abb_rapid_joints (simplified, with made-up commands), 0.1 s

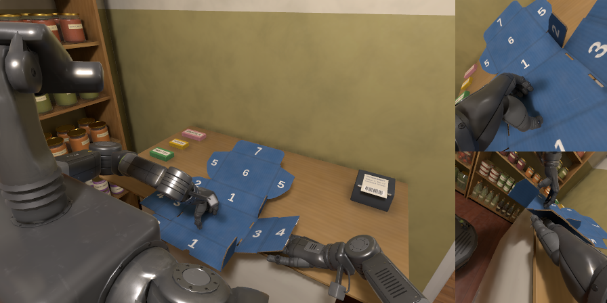R joints 64 77 -82 103 134 -51 -83, 381 -277 844, 4 25 -97, 15 95 26, 29, tips 55 104 74, 26 143 97, 5 153 103, -18 145 97, -40 121 88. L joints 75 22 -86 122 36 -99 93, 403 7 881, 0 -1 -100, -100 1 0, 60, tips 15 -12 124, 21 -86 125, 4 -87 125, -12 -86 122, -27 -88 109. Torso joints 268. Base. Camera -98 -350 1469, 76 43 -49, 49 -87 1
T_ROB_R: MoveAbsJ [64.3,77.4,-81.8,103.0,134.2,-50.7,-82.7], v10, fine, tool0;
T_ROB_R: g_MoveTo 29.0;
T_ROB_R: Set_thumb [55.3,103.8,74.1];
T_ROB_R: Set_index [26.5,142.9,97.2];
T_ROB_R: Set_middle [4.9,152.7,103.2];
T_ROB_R: Set_ring [-18.1,145.4,97.0];
T_ROB_R: Set_little [-39.7,121.0,87.7];
T_ROB_L: MoveAbsJ [75.1,22.0,-86.4,121.7,36.4,-99.0,93.0], v10, fine, tool0;
T_ROB_L: g_MoveTo 59.7;
T_ROB_L: Set_thumb [15.2,-11.8,124.1];
T_ROB_L: Set_index [21.3,-86.2,125.5];
T_ROB_L: Set_middle [4.2,-86.9,124.7];
T_ROB_L: Set_ring [-12.4,-86.5,121.6];
T_ROB_L: Set_little [-27.5,-88.4,109.1];
Set_torso [268.2];
Set_base [0.0,0.0,0.0];

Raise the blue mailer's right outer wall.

T_ROB_R: MoveAbsJ [67.2,72.3,-80.1,97.4,133.8,-59.3,-83.7], v300, fine, tool0;
T_ROB_R: g_MoveTo 29.9;
T_ROB_R: Set_thumb [56.2,104.2,74.2];
T_ROB_R: Set_index [26.5,143.5,96.2];
T_ROB_R: Set_middle [4.3,154.5,100.9];
T_ROB_R: Set_ring [-18.2,145.4,97.1];
T_ROB_R: Set_little [-40.2,122.9,85.0];
T_ROB_L: MoveAbsJ [74.4,22.1,-86.9,121.2,36.9,-98.5,92.8], v60, fine, tool0;
T_ROB_L: g_MoveTo 60.5;
T_ROB_L: Set_thumb [15.1,-9.3,124.3];
T_ROB_L: Set_index [21.4,-85.0,125.7];
T_ROB_L: Set_middle [4.2,-85.6,125.3];
T_ROB_L: Set_ring [-12.5,-86.3,121.6];
T_ROB_L: Set_little [-28.0,-88.1,109.4];
